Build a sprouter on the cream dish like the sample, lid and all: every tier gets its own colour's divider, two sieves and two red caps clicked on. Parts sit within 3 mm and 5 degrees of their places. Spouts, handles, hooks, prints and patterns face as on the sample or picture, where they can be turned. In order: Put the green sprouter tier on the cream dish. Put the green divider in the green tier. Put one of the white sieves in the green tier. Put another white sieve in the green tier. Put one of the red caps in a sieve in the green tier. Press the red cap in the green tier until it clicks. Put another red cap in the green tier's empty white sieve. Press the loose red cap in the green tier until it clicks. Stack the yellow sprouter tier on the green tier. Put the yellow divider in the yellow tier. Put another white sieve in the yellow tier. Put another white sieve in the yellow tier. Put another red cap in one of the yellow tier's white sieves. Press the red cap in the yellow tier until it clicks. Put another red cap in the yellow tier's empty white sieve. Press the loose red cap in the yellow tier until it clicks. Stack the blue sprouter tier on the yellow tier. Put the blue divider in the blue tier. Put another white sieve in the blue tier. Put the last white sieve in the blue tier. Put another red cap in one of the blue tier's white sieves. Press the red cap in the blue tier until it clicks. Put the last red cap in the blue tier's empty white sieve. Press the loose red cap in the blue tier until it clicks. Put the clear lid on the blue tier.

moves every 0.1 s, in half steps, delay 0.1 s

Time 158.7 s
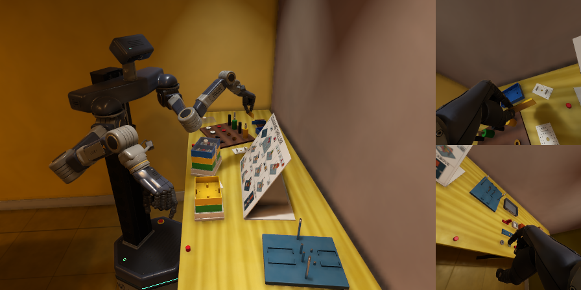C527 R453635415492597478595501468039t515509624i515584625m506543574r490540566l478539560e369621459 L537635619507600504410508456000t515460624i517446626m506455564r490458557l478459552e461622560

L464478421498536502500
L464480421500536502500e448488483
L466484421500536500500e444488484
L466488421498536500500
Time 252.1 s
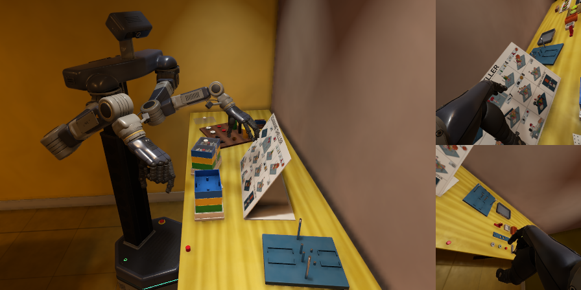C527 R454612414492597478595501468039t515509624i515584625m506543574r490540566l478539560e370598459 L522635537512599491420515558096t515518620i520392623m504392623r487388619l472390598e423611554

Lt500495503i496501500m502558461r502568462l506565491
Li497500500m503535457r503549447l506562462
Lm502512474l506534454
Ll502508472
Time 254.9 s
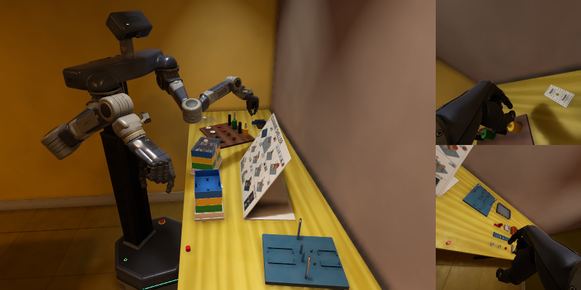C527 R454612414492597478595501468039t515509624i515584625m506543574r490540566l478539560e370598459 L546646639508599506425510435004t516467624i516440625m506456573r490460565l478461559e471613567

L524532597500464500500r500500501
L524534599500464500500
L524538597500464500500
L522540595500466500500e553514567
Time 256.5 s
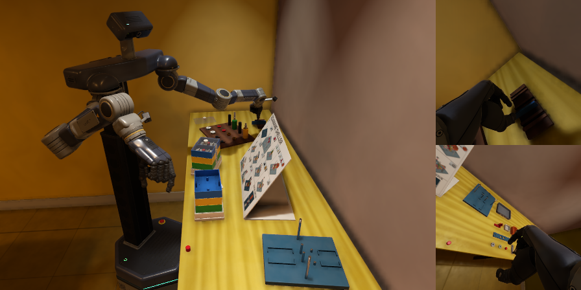C527 R454612415491597477595501468039t515509624i515584625m506543574r490540566l478539560e370598459 L563681706500600508501508400005t515468624i516438626m506456574r490460566l478461559e500621628

hold
hold
hold
hold
L498498500
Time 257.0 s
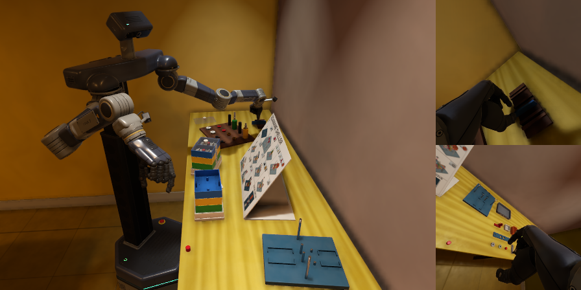C527 R454612414491597477595501468039t515509624i515584625m506543574r490540566l478539560e370598459 L562681706500600507501507400005t515468624i516438626m506456574r490460566l478461559e500621628

L497498497
hold
hold
hold
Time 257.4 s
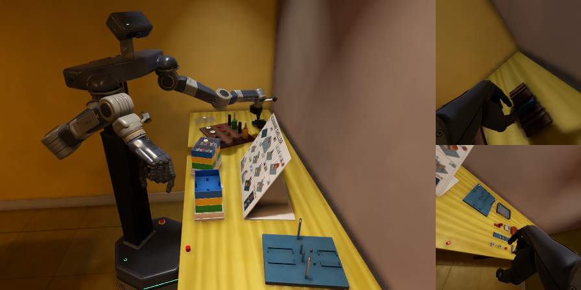C527 R454612414491597477595501468039t515509624i515584625m506543574r490540566l478539560e370598459 L562681705500600507501507400005t515468624i516438626m506456574r490460566l478461559e500621628

hold
L498498502
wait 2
L498510502
L496522501
L496524501502500500500
L498520502t500496500i500505500
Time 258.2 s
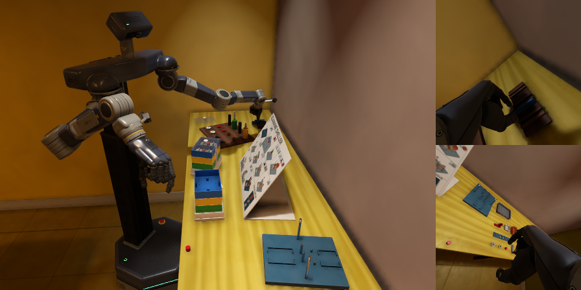C527 R454612414491597477595501468039t515509624i515584625m506543574r490540566l478539560e370598459 L562684705500600508501508400005t515468624i516438626m506456574r490460566l478461559e499623629

L498514502t500495500i500506500
L498508500i500506500
Lt500496500i501506500
Lt500496500i501506499
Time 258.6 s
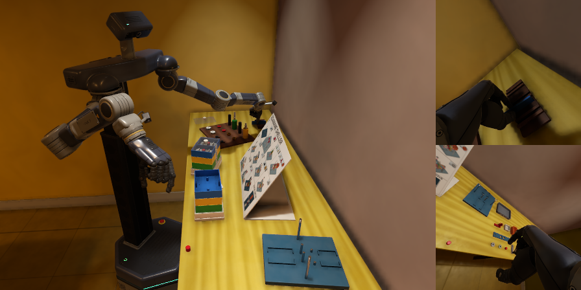C527 R454612414491597477595501468039t515509624i515584625m506543574r490540566l478539560e370598459 L562687705499600508501508400000t515463624i516444626m506456574r490460566l478461559e498624630

Lt500496500i501505499
Lt500499500
Lt501494498i501507498m500500498r500500499l501500499
Lt501493497i501509497m500500497r500500497l501500497
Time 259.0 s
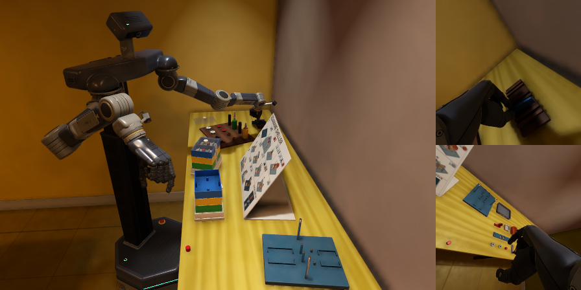C527 R454612414491597477595501468039t515509624i515584625m506543574r490540566l478539560e370598459 L562687705499600508501508400000t515462625i517446626m506456574r490460566l478461559e498624630

Lt501492497i501509497m500500497
Lm500500497r500500497
Lm500500497r500500497l500500498
Lm500500497l500500498
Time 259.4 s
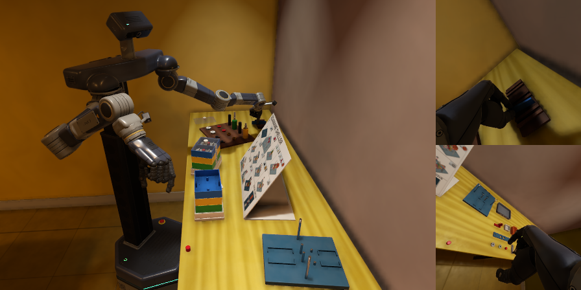C527 R454612414491597477595501468039t515509624i515584625m506543574r490540566l478539560e370598459 L562687705499600508501508400000t515462624i516448626m506456570r490460563l479461557e498624630

L498496502m500500497r500500497l500500498
L498484502m500500497l500499498
L497468497
L493456484500506498500m500499498r500499498l500499498e505490456
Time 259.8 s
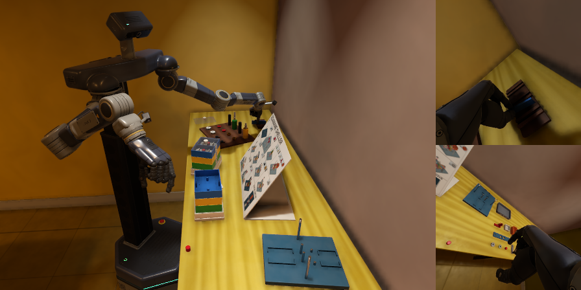C527 R454612414491597477595501468039t515509624i515584625m506543574r490540566l478539560e370598459 L562684706500600508501508400000t515462624i516448626m506456567r490460560l479460554e499623628

L491452465500512500500e502490435
L489450438500524500500e491494408
L486452415500534500500m500500499r499498499e479498391
L480458404500536500500e468498391
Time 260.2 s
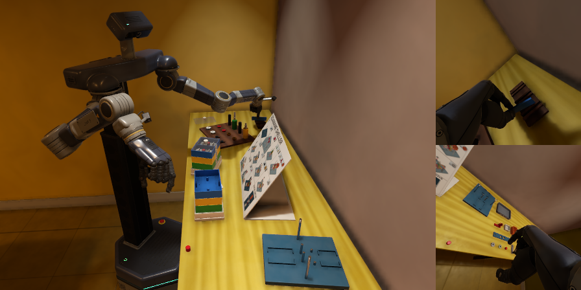C527 R454612415491597477595501468039t515509624i515584625m506543574r490540566l478539560e370598459 L561674695501600508487508401000t515462624i516448626m506455565r490459558l478459552e497621609

L478462403500536500500e464494400
L480464406500538502500e460492410
L482466406500538502500e458490419
L482468406500538502500e455488427
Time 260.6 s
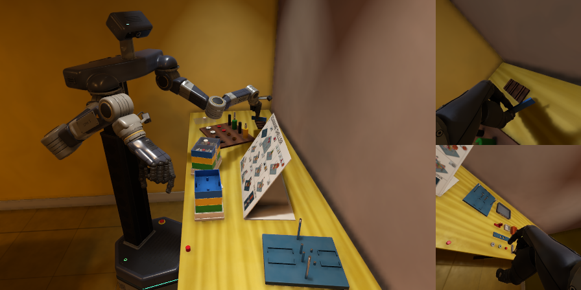C527 R454612414491597477595501468039t515509624i515584625m506543574r490540566l478539560e370598459 L557666673504600508460509409000t515462624i516448626m506455565r490458557l478459552e488620588

L482468404498538500500e451486432
L482468404498538500500e452486440
L482468406500536502500e450486446
L482468406500536502500e449486450
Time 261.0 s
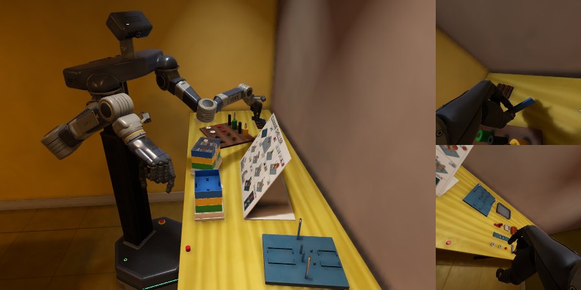C527 R454612414491597478595501468039t515509624i515584625m506543574r490540566l478539560e370598459 L554659651506600506436508424000t515462624i516448626m506455565r490458557l478459552e477617573

L482470406500538502500e450486456
L481470408500538500500e447488460
L479472409498538500500e448488464
L475474409498538502500e448490468
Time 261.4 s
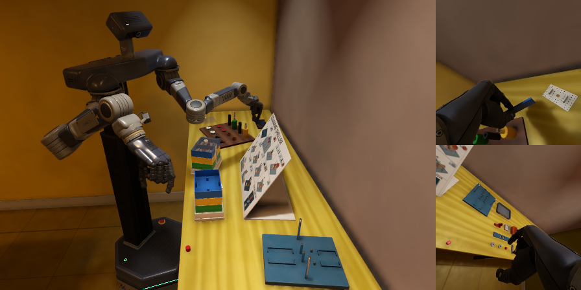C527 R454612414491597478595501468039t515509624i515584625m506543574r490540566l478539560e370598459 L550652630507600505417509445000t515462624i516448626m506455565r490458557l478459552e465614564

L475476409498538502500e447492472
L472478410500538500500e448490476
L470478412500538500500e447490478
L468480411498536502500e450494483
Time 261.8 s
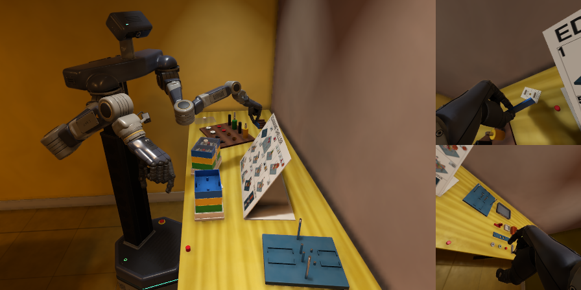C527 R454612414491597478595501468039t515509624i515584625m506543574r490540566l478539560e370598459 L545647609508600503404508472000t515462624i516448626m506455565r490458557l478459552e453613558

L468482411498536502500e452492485
L466484413500538500500e452490487
L466484413500538500500
L463486414500538502500
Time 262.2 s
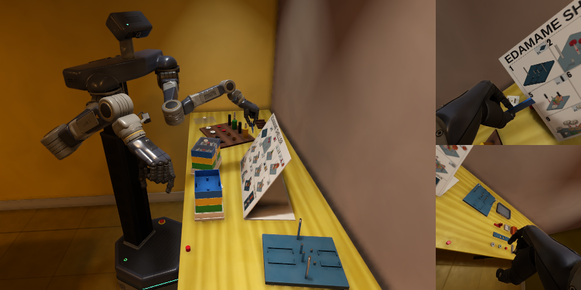C527 R454612414491597478595501468039t515509624i515584625m506543574r490540566l478539560e370598459 L538643588508600500400508500000t515462624i516448626m506455565r490458557l478459552e441611555

L461488416498538502500
L459490415498538500500e456494497
L457490417500538500500e456490497
L455492416500538502500e460492497
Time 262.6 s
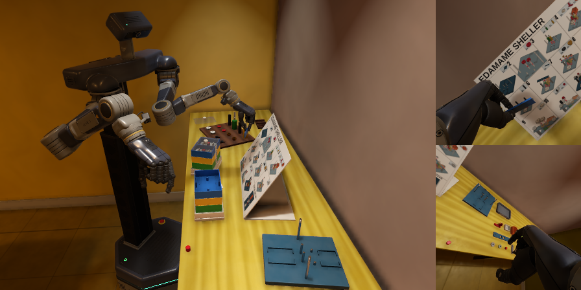C527 R454612414492597478595501468039t515509624i515584625m506543574r490540566l478539560e370598459 L529640568507600498405508529000t515462624i516448626m506455565r490458557l478459552e431610554

L453494416498538502500e463496500
L452494418498536500500e465498503
L450496420500536500500e467498503
L448498419500538502500e471496502
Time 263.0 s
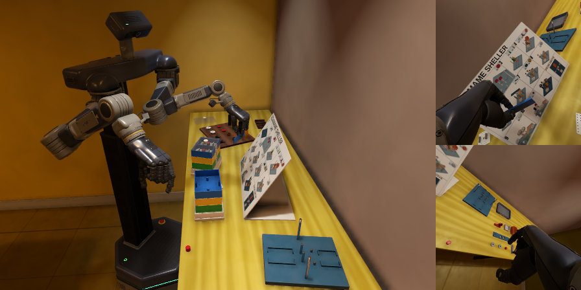C527 R454612414492597478595501468039t515509624i515584625m506543574r490540566l478539560e370598459 L519639549506600496416507554000t515462624i516448626m506455565r490458557l478459552e423610554

L448498417500538502500e473498502
L448498419500538500500e477496503
L448500419498538500500e483496502
L448500419498538502500e485496501
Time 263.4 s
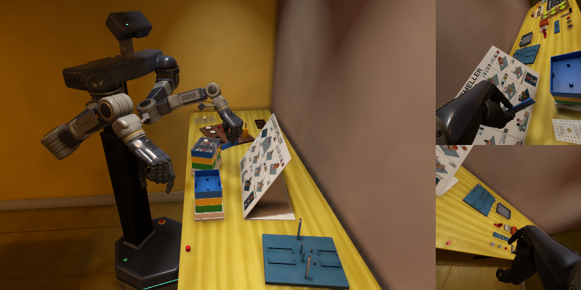C527 R454612414492597478595501468039t515509624i515584625m506543574r490540566l478539560e370598459 L508639530504600495436507576000t515462624i516448626m506455565r490458557l478459552e417609554

L448500419500538500500e492494500
L448500421500536500500e494494501
L446506421498536502500e498496500
L446514419498538500500e502498498
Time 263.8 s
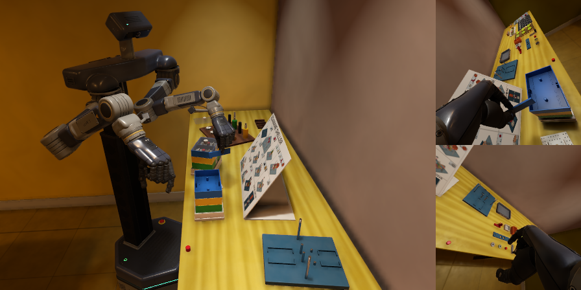C527 R454612414492597478595501468039t515509624i515584625m506543574r490540566l478539560e370598459 L497640511502600494460506591000t515462624i516448626m506455565r490458557l478459552e415608555

L449524422498536500500e509500498
L462540441500528500500
L475550464500518500500
L487544485498508502500
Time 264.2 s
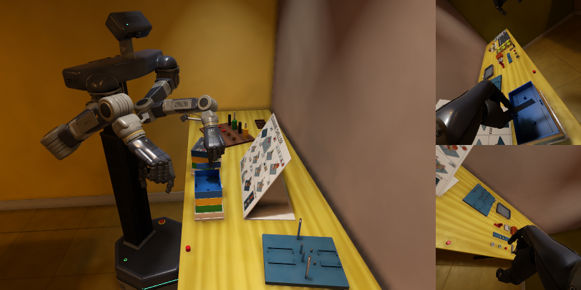C527 R454612414492597478595501468039t515509624i515584625m506543574r490540566l478539560e370598459 L487647495501600494483506598000t515462624i516448626m506455565r490458557l478459552e416610555

L497528497
L499514504498500500500
hold
hold
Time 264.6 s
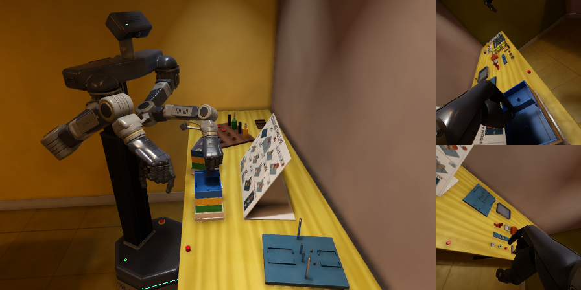C527 R454612414492597478595501468039t515509624i515584625m506543574r490540566l478539560e370598459 L486653494500600493486507599000t515462624i516448626m506455565r490458557l478459552e416613555

hold
Lt502492498i501507498
hold
L501498504
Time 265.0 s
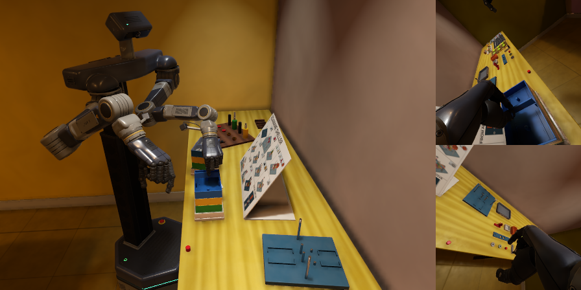C527 R454612414492597478595501468039t515509624i515584625m506543574r490540566l478539560e370598459 L486653494501600493485507599000t515462624i516447626m506455564r490458557l478459552e416613555

hold
hold
L499498504
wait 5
L500502500
L500506498496500499500
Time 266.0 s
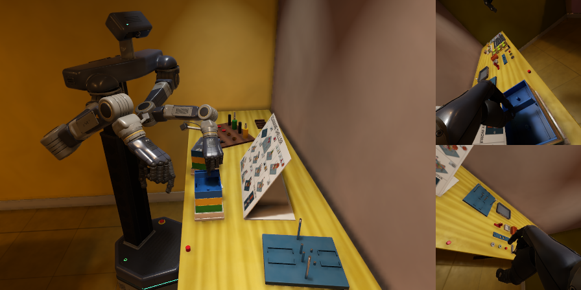C527 R454612414492597478595501468039t515509624i515584625m506543574r490540566l478539560e370598459 L487653494501600493485507599000t515462624i516448626m506455564r490458557l478459552e417613555

L500508498
L500510498
L501514496
L499518494
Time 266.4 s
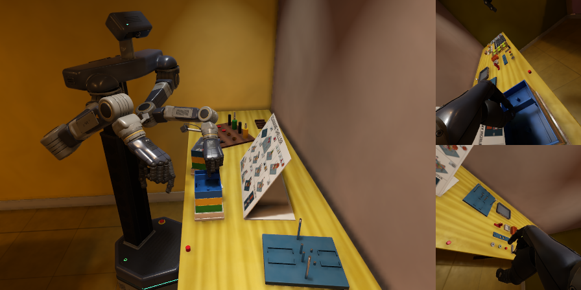C527 R454612414492597478595501468039t515509624i515584625m506543574r490540566l478539560e370598459 L487655493501600492486508599000t515462624i516448626m506455564r490458557l478459552e417614556

L499514496
L500508500
L499502504
hold
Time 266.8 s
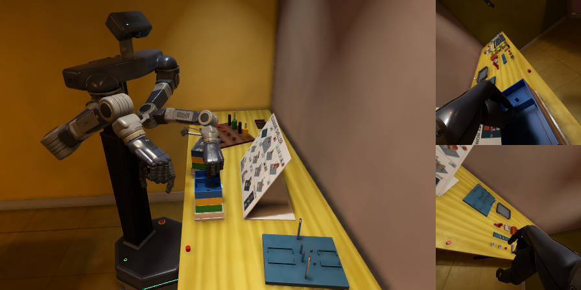C527 R454612414492597478595501468039t515509624i515584625m506543574r490540566l478539560e370598459 L487658492501600492485508599000t515462625i516448626m506455564r490458557l478459552e418615556

hold
hold
hold
hold
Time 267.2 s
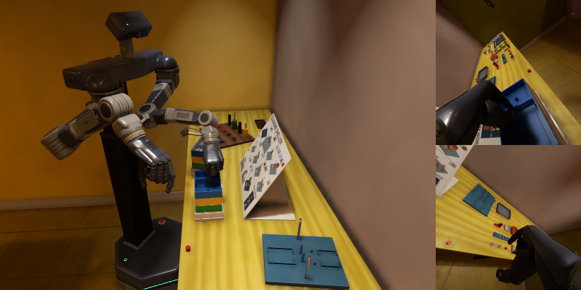C527 R454612414492597478595501468039t515509624i515584625m506543574r490540566l478539560e370598459 L487658492501600492485508599000t515462625i516448626m506455564r490458557l478459552e418615556

hold
L499504504
L499510504
L499512504
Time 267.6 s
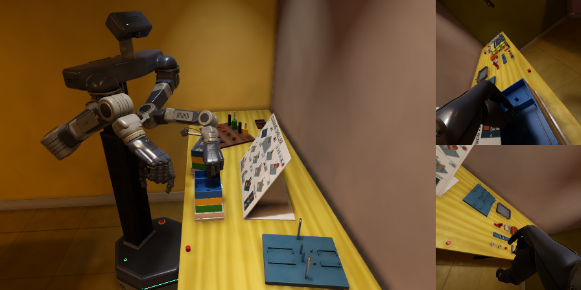C527 R454612414492597478595501468039t515509624i515584625m506543574r490540566l478539560e370598459 L487659492501600492485508599000t515462625i516448626m506455564r490458557l478459552e418616556

L499512504e502498498
L499512504
L498510502t501493498i501505499
L498508502t500498499i500502499
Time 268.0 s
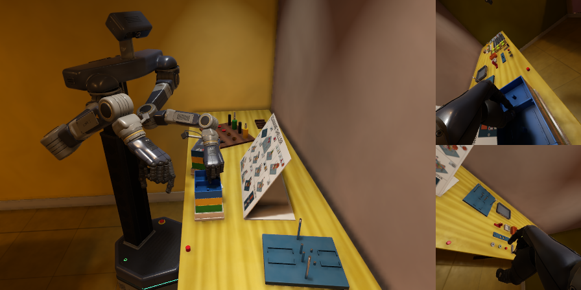C527 R454612414492597478595501468039t515509624i515584625m506543574r490540566l478539560e370598459 L487662492501600492485508599000t515462625i516448626m506455564r490458557l478459552e417616557

Lt500501500i500499500
L499502504t500502500i499497500
Lt500502500i499495501
Lt501503500i499491502
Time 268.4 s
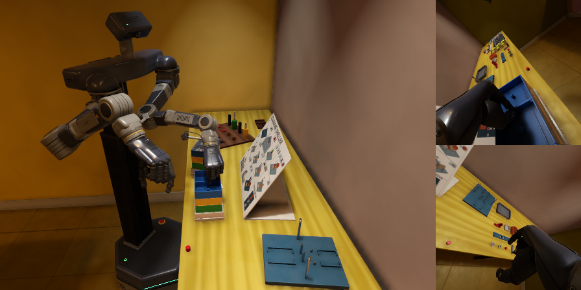C527 R453612414492597478595501468039t515509624i515584625m506543574r490540566l478539560e370598459 L487662492501600491485509599000t515465625i517448626m506455564r490458557l478459552e418617557

Lt500506500i498484501m500501504r500502503l500501503
Lt500504500i498484500m500501507r500503504l500501504
Lt499500500i499494499m500501507r500501506l500501503
Lt500498500i500502499m500500505r500500505
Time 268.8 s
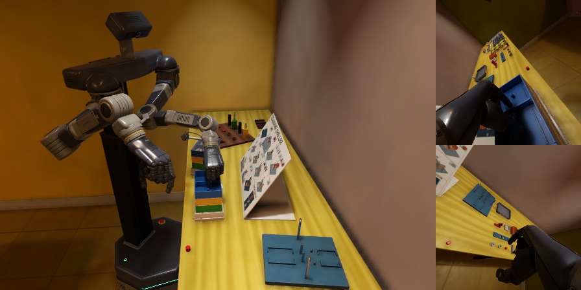C527 R454612414492597478595501468039t515509624i515584625m506543574r490540566l478539560e370598459 L487663492501600492485508599009t515470625i515435626m506457570r490460561l478460555e418617557

Ll501500502
Lm500500502r500500502
Lr500500502
Lm500500501l500500502
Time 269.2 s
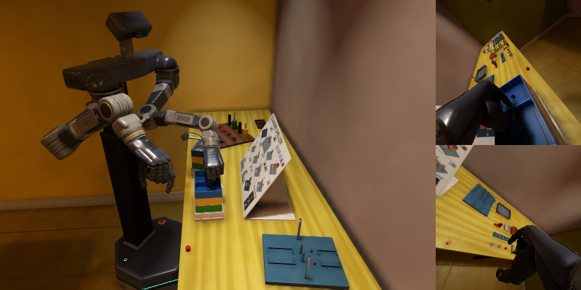C527 R454612414492597478595501468039t515509624i515584625m506543574r490540566l478539560e370598459 L487663492501600492485508599005t515468625i515438626m506457573r490460565l479460557e417617557

hold
hold
hold
hold
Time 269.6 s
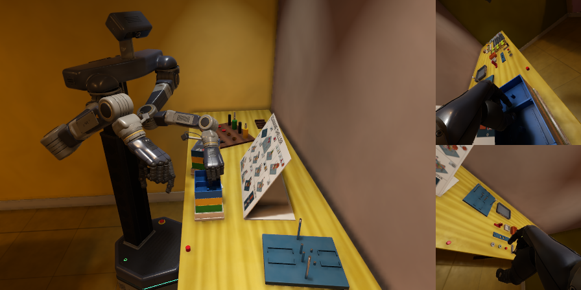C527 R454612414492597478595501468039t515509624i515584625m506543574r490540566l478539560e370598459 L487663492501600492485508599005t515468625i515438626m506457574r490460566l478460559e417617557

hold
hold
hold
hold
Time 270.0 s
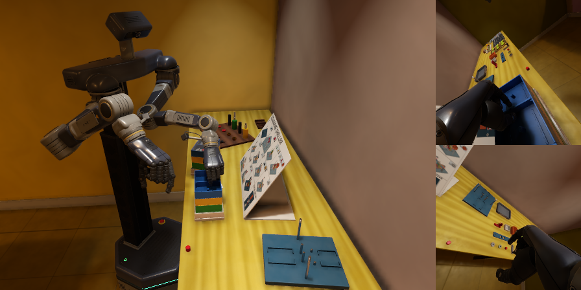C527 R454612414492597478595501468039t515509624i515584625m506543574r490540566l478539560e370598459 L487663492501600492485508599005t515468625i515438626m506457574r490460566l478460559e417617557

hold
R504504521500498500500t500497500i500504500 L499484504
R511512543502494498500t500495500i500505500 L499468504
R518520567504490499500 L503460513500496500500
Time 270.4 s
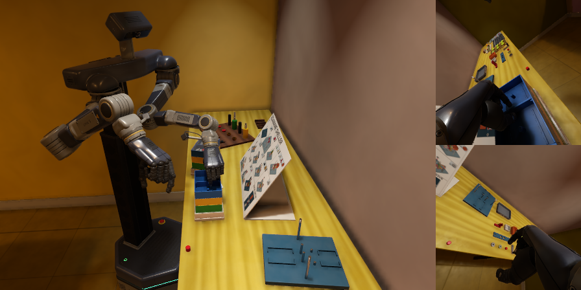C527 R454613417492597478595501469041t515508624i515586625m506543574r490540566l478539560e370600459 L487660492501600492485508599005t515468625i515438626m506457574r490460566l478460559e417615556

R523526585504488499500e499528504 L508460528500490502500t500503500i500498500
R526530596504486499500t500499500e499524504 L516470550500478502500t500511500i500489500
R528532598507484497500e501526504 L525480573502468502500t500519500i500481500
R528532598507484497500 L529490584501464504500t500525500i500475500
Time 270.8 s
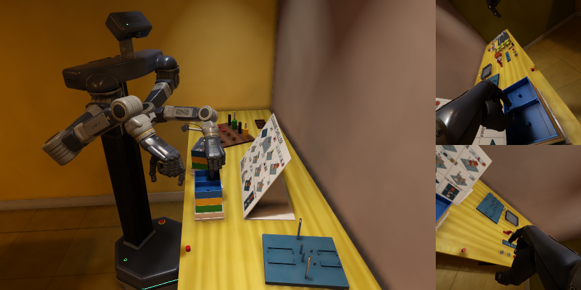C527 R460619435495598480598501478047t515505624i515589625m506543574r490540566l478539560e369605460 L490653500501600492474508596013t515473625i515433626m506457574r490460566l478460559e414614557

R528532596506486499500 L529494582499462504500e483498504
R528532596506486499500 L529496582501462504500t500511499
R526532596506486499500 L529496582501462504500
R526532596506486499500e522520503 L529498582499464504500
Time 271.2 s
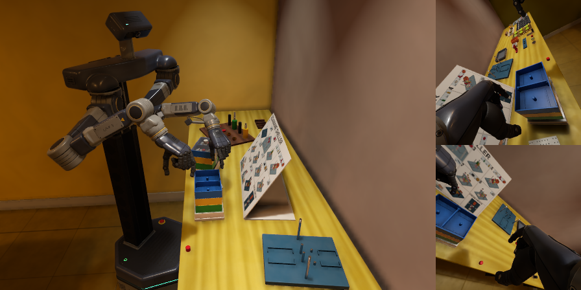C527 R466627456498599484599500489047t515504624i515589625m506543574r490540566l478539560e373612461 L496652518500600492447507584045t515495625i515411626m506457574r490460566l478460559e410615558

R526532596506486499500e526516502 L529500582499464504500
R528530596506486499500e532520503 L531500584499462504500e503496497
R528530596506486499500e536522504 L533500583499462504500e507496495
R528532596506484499500e540520505 L534498579499464504500e513496495
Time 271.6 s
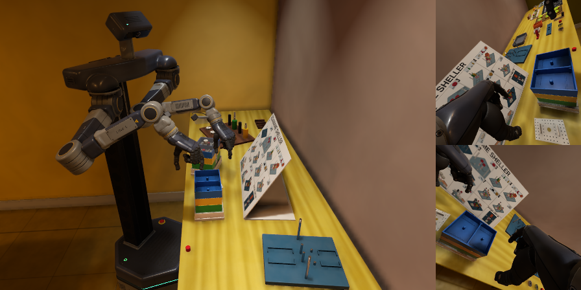C527 R472634477500599489600500500047t515504624i515589625m506543574r490540566l478539560e380616461 L503652536499600490425506566046t515495624i515411626m506457574r490460566l478460559e410614558

R528532596506484499500e544520505 L536500577500464502500e517498496
R529532594504486499500e547518508 L539500576498462502500e522496493
R526532596504486499500e551518509 L539500574497462503500e528494492
R526536596506486501500e552520513 L542498572497464503500e535494489
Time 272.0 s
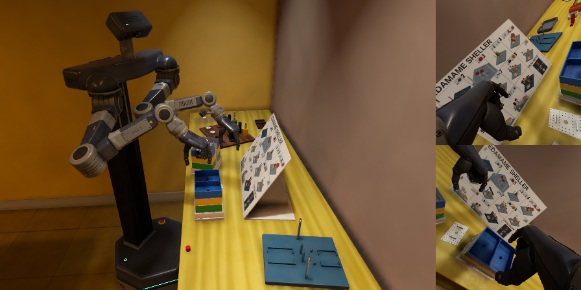C527 R478641498501600493599500511047t515504624i515589625m506543574r490540566l478539560e390619463 L511652552500599488409505542046t515495624i515411626m506457574r490460566l478460559e415613556

R527540594506486501500e553522518 L546498571498464502500e541494489
R526548588506488499500e547528520 L548500570498462502500e545494491
R523558581506488499500 L549500568498462502500e549494492
R520570570504490501500 L550500564498462502500e552494495
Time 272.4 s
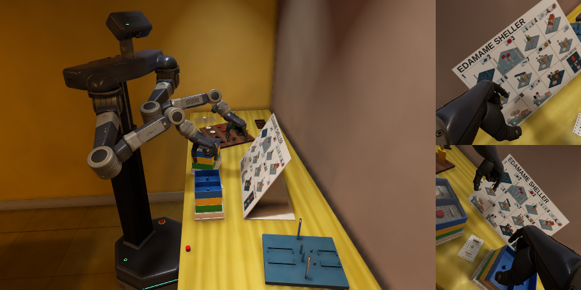C527 R484652518500600497598500521047t515504624i515589625m506543574r490540566l478539560e401625468 L521652568502599486401504514046t515495624i515411626m506457574r490460566l478460559e425612554

R516580559502492500500 L554500563496462501500e556492496
R511588545502492498500 L556500561496464499500e560492499
R507592532502494498500 L557500559496464499500e561492501
R504584519 L559500558496462499500e561490503
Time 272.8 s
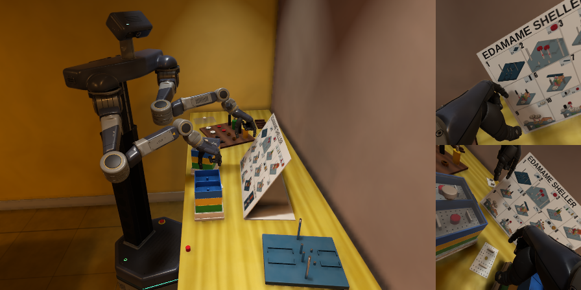C527 R487670530500600499596500528047t515504624i515589625m506543574r490540566l478539560e402635474 L534652581505599485401503486046t515495624i515411626m506457574r490460566l478460559e438610554

R500570508 L563500559498462500500
R499550504500500500500 L564500555496462499500
R500530502 L564500553496462499500
R500512502 L566502553496464499500
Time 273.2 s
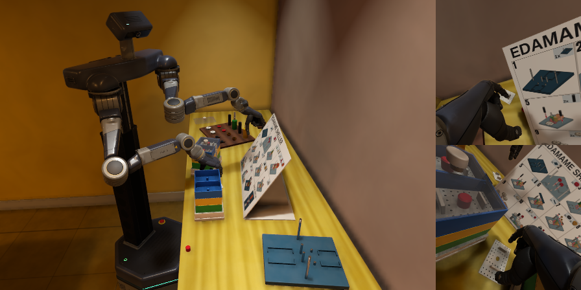C527 R487684531500600500596500528047t515504624i515589625m506543574r490540566l478539560e400640477 L548653593509598484409502458046t515495624i515411626m506457574r490460566l478460559e452608556

L566504553496464499500
R498498502 L564512553497462497500e565502529
L564522553497462497500e566508535
L565538551497462497500e562524542
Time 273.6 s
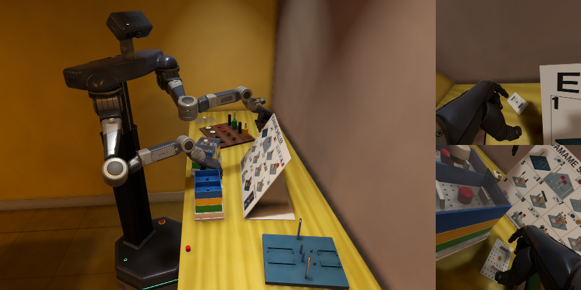C527 R488685531500600500596500528047t515504624i515589625m506543574r490540566l478539560e399640477 L563655605515598484425501434046t515495624i515411626m506457574r490460566l478460559e467609563

L561556550497464497500e557534547
L547578539498472498500e545542547
L533590528498480498500e530548543
L517588516498488498500e517546536
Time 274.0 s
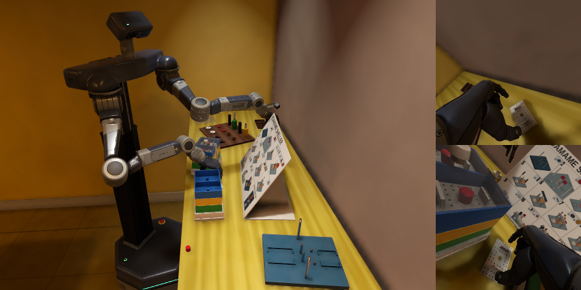C527 R488685531500600500596500528047t515504624i515589625m506543574r490540566l478539560e399640477 L575669615519597487442500418046t515495624i515411626m506457574r490460566l478460559e477617573

L505576507
L500552502
L498530502
L498512502
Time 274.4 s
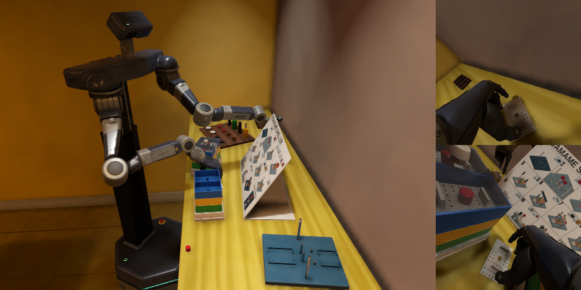C527 R488685531500600500596500528047t515504624i515589625m506543574r490540566l478539560e399640477 L577684616520597487445500416046t515495624i515411626m506457574r490460566l478460559e477624577

L498502502
hold
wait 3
L496498499
hold
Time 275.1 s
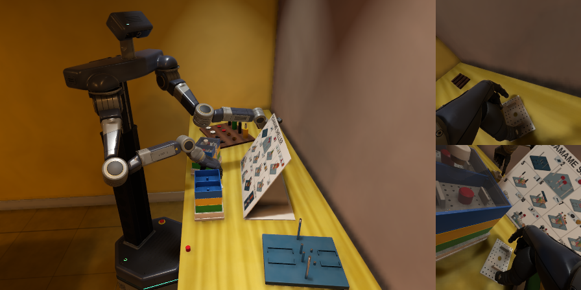C527 R488685531500600500596500528047t515504624i515589625m506543574r490540566l478539560e399640477 L577685616520597487445500416046t515495624i515411626m506457574r490460566l478460559e477624577

hold
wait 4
R498510500
R498520498
R498522498
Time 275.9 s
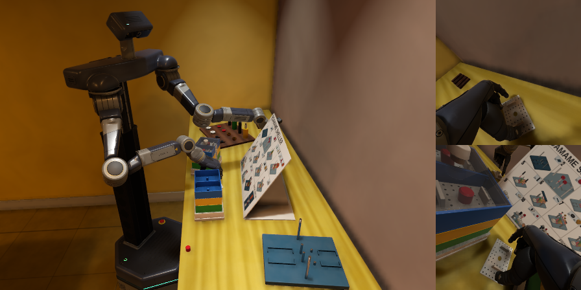C527 R488687531500600500596500528047t515504624i515589625m506543574r490540566l478539560e399641478 L577685616520597487445500416046t515495624i515411626m506457574r490460566l478460559e477624577

R498518500t500504500i500495500
R498512500i500494500
R498506500t500504500i500494500
R498502502t500504500i500494500
